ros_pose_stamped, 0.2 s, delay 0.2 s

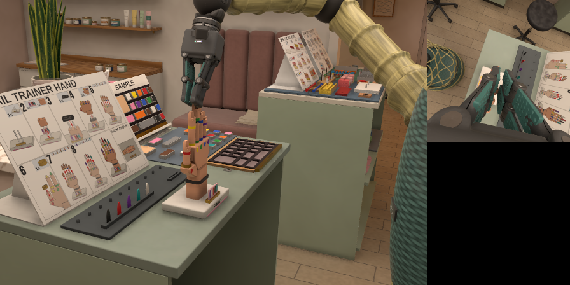R 635 -69 265, 7 42 -91, 99 -15 1, 8. Camera 367 899 481, 21 -93 -30, -97 -23 2
pose: {position: {x: 0.6350, y: -0.0694, z: 0.2648}, orientation: {x: -0.739, y: -0.639, z: -0.168, w: 0.136}}
gripper: {position: 0.0080}

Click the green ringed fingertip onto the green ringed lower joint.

pose: {position: {x: 0.6354, y: -0.0692, z: 0.2527}, orientation: {x: -0.739, y: -0.639, z: -0.167, w: 0.136}}
gripper: {position: 0.0000}
